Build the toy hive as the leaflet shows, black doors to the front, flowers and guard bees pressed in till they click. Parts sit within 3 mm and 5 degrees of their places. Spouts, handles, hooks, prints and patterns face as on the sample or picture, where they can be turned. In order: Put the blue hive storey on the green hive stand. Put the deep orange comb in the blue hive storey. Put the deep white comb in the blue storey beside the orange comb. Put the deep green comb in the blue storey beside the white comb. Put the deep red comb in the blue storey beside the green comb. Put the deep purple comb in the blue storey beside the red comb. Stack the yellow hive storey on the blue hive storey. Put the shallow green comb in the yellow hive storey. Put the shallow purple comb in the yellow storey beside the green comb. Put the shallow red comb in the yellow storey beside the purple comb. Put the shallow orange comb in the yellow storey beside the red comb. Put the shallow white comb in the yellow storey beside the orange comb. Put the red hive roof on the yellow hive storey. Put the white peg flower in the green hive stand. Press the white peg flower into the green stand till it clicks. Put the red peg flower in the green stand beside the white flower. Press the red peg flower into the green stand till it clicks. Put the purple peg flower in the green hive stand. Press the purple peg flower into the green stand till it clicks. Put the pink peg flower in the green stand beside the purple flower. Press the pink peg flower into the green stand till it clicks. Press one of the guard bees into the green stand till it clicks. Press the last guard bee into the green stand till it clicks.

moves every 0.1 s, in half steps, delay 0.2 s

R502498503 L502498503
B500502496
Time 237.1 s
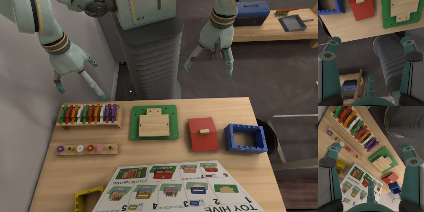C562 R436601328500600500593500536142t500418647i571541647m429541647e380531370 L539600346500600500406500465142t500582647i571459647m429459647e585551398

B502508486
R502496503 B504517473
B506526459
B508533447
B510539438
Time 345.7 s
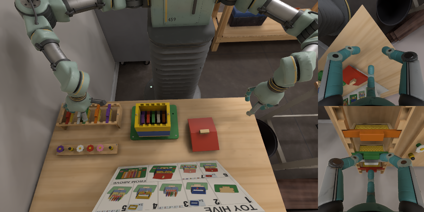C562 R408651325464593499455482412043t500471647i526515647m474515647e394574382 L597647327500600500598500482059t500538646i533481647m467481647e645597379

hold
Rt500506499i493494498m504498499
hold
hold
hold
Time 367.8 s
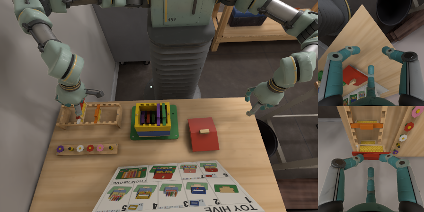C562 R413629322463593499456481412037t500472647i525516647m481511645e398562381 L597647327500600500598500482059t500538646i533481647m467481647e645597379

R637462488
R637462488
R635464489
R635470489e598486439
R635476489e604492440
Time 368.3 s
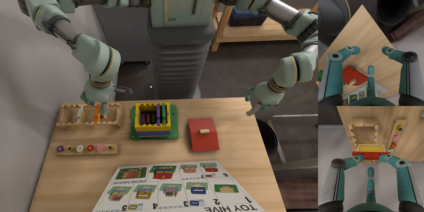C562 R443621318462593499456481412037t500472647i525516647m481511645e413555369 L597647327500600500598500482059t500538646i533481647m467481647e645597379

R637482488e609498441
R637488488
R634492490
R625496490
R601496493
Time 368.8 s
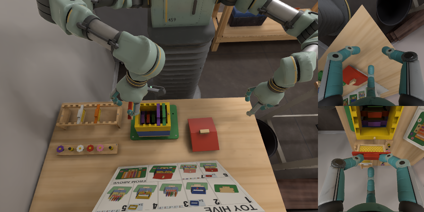C562 R470618316462593499456481412037t500472647i525516647m481511645e433552358 L597647327500600500598500482059t500538646i533481647m467481647e645597379

R572498496
R539500500
R516498500
hold
hold
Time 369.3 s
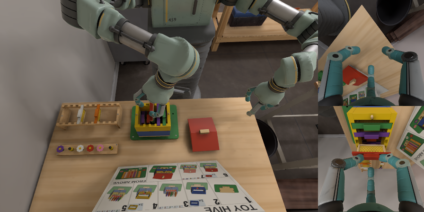C562 R487617314462593499456481412037t500472647i525516647m481511645e450552352 L597647327499600500598500482059t500538646i533481647m467481647e645597379

hold
hold
R499512503
R497526502500498500500
R497544502
R497552502498498501500
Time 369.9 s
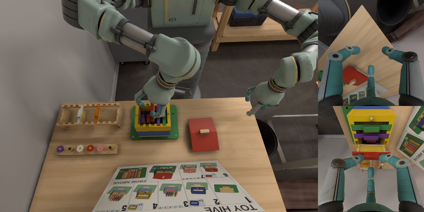C562 R488618314463593499456481412037t500472647i525516647m481511645e451553352 L597647327499600500598500482059t500538646i533481647m467481647e645597379

R497552502494498501500
R498542504490498499500
R498528504
R498514504
R499506505
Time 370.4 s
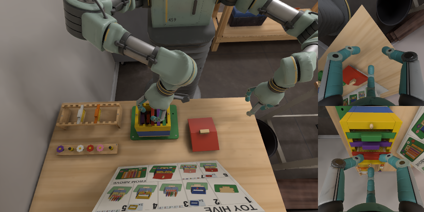C562 R487628314462592496457478412037t500472647i525516647m481511645e450558350 L597647327499600500598500482059t500538646i533481647m467481647e645597379

R499504505
R499502505501500502500
R498502504503500501500
hold
R499502503504500500500
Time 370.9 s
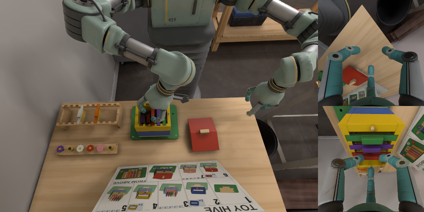C562 R487630314463593494457477413037t500473647i525516647m481511645e448560350 L597647327499600500598500482059t500538646i533481647m467481647e645597379

R498502501504500500500
R498502501504500500500
R498502501504500500500
R498502501504500500500
hold
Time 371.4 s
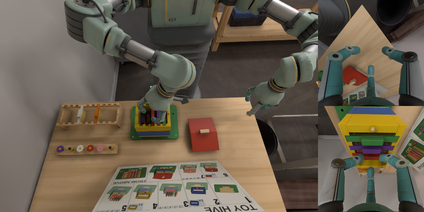C562 R487630314462593497457480412037t500473647i525516647m481511645e449560350 L597647327499600500598500482059t500538646i533481647m467481647e645597379

hold
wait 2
Rt500502499i498497499
Rt500499500i500500501
Rt500498500i501501500m499501500
Rt500497500i503501500m497502500
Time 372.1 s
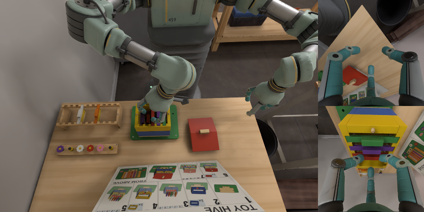C562 R488631314462593499457481412037t500472647i525516647m481511645e450561349 L597647327499600500598500482059t500538646i533481647m467481647e645597379

Rt500496500i504501500m496502500
Rt500493500i507502500m492505501
Rt500493500i508502500m492505501
Rt500493500
Rt500495500i507501499
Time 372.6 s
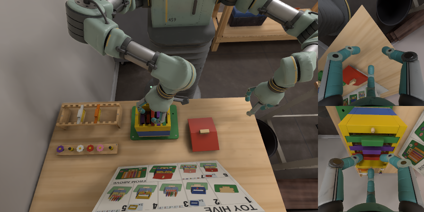C562 R487631314462593499457481412046t500468646i528518647m475514646e450561349 L597647327499600500598500482059t500538646i533481647m467481647e645597379

Rm498501500
R497492502t500501500i502499500
R497480502t500503500i495497500m503498500e504496500
R480464505t500505499i492496499m505497499e488486507
R454452509m505497499e464476517
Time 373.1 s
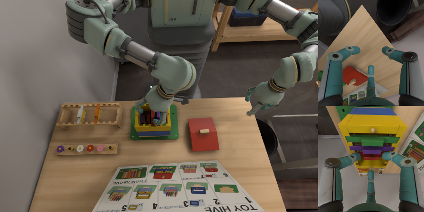C562 R487630314462593499457482411057t500463646i534519646m470517646e450561349 L597647327499600500598500482059t500538646i533481647m467481647e645597379

R420456515500502500500t500500501i500501501m497502501e434476526
R391474521t500498501
R374496524
R367518526m498501500
R368532525
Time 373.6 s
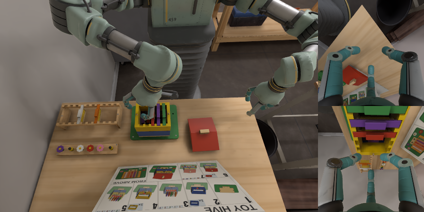C562 R475624316462593499457481412052t500465647i529517647m471517647e441556353 L597647327499600500598501482059t500538646i533481647m467481647e645597379

R370544524
R373550525
R373554525500502500500
R374554524
R373554525e418548554
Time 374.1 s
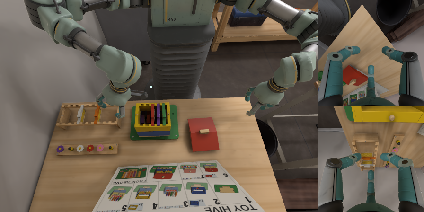C562 R452630320462593499456482412053t500465647i530517647m470517647e420559362 L597647327499600500598500482059t500538646i533481647m467481647e645597379

R382554524e425546554
R391554524
R415550518
R444546512
R472534508
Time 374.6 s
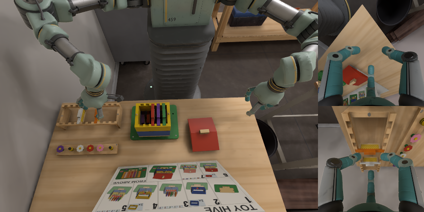C562 R426642324463593500456482412053t500465647i530517647m470517647e403568373 L597647327500600500598500482059t500538646i533481647m467481647e645597379

hold
hold
R501500502
hold
hold
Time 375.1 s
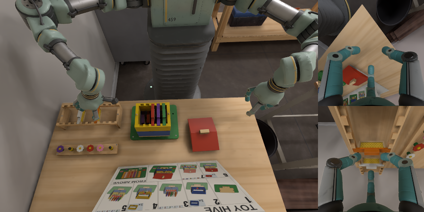C562 R421648325462593500456482412053t500465647i530517647m470517647e399572376 L597647327500600500598500482059t500538646i533481647m467481647e645597379

hold
hold
R503496501
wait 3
R499504503
R499510503
R499516503
R501516502498502501500
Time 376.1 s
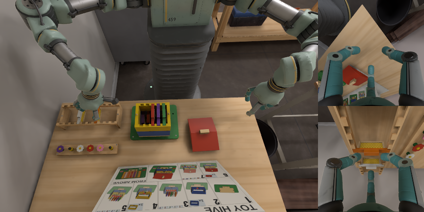C562 R421648325462593500456482412053t500465647i530517647m470517647e399572376 L597647327500600500598500482059t500538646i533481647m467481647e645597379

R501512502
hold
hold
Rt500504500i496497500m503498500
Rt500511500i490493500m510494500
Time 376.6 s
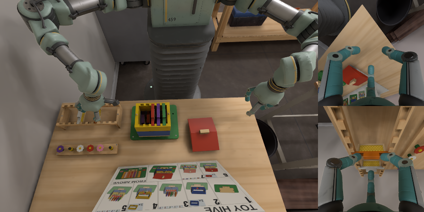C562 R421651325462593499455481413053t500465646i530518647m470517647e399573375 L597647327500600500598500482059t500538646i533481647m467481647e645597379

Rt500511500i490493500m510494500
Rt500503500i499499499m502499499
Rt500501498i496497497m501499498
Ri496496497
Rt500505499i492494498m504497499
